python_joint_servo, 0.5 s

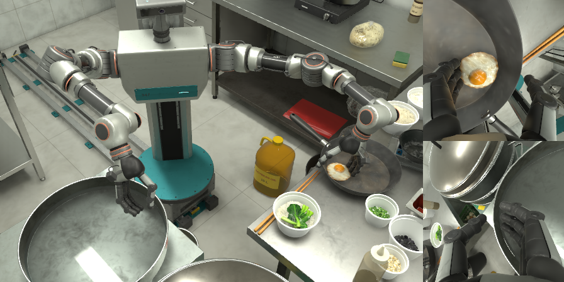R joints 127 15 -127 77 108 -38 163, 810 -83 186, 62 29 -73, -9 -90 -43, 24, tips 0 -22 145, 23 20 147, 0 20 147, -23 20 147. L joints 109 59 -118 40 -57 96 -108, 602 580 44, 1 -32 -95, 4 -95 32, 118, tips 0 68 145, 23 -67 146, 0 -67 146, -23 -67 146. Torso joints 460. Base. Camera 1551 25 1139, -71 8 -69, 11 99 0
right.servo_j([2.215, 0.259, -2.210, 1.351, 1.886, -0.669, 2.850])
right.gripper.move(0.024)
right.move_thumb(0.000, -0.022, 0.145)
right.move_index(0.023, 0.020, 0.147)
right.move_middle(0.000, 0.020, 0.147)
right.move_ring(-0.023, 0.020, 0.147)
left.servo_j([1.905, 1.024, -2.057, 0.697, -0.998, 1.681, -1.884])
left.gripper.move(0.118)
left.move_thumb(0.000, 0.068, 0.145)
left.move_index(0.023, -0.067, 0.146)
left.move_middle(0.000, -0.067, 0.146)
left.move_ring(-0.023, -0.067, 0.146)
torso.move(0.460)
base.move(0.000, 0.000, 0.000)

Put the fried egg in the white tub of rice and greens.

left.servo_j([1.920, 1.038, -2.047, 0.800, -1.020, 1.648, -1.801])
left.gripper.move(0.106)
left.move_thumb(0.000, 0.063, 0.144)
left.move_index(0.023, -0.060, 0.147)
left.move_middle(0.000, -0.061, 0.146)
left.move_ring(-0.023, -0.061, 0.146)
